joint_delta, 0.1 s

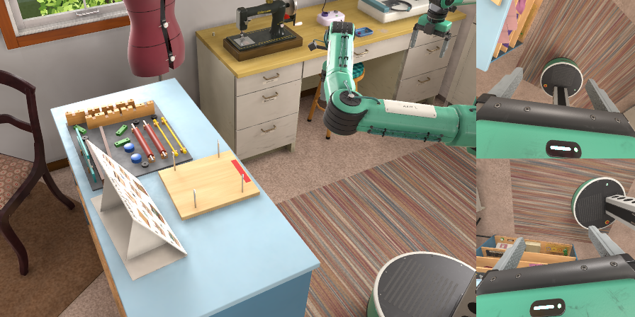R joints 112 64 -96 126 106 -95 158, 439 -282 392, -1 0 -100, -100 9 1, 110. L joints 98 41 -87 101 98 -97 61, 582 185 379, 0 0 -100, 0 -100 0, 110. Torso joints 781. Base. Camera -51 1485 1267, 48 -59 -65, -78 -63 0

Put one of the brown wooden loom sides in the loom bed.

B540454559
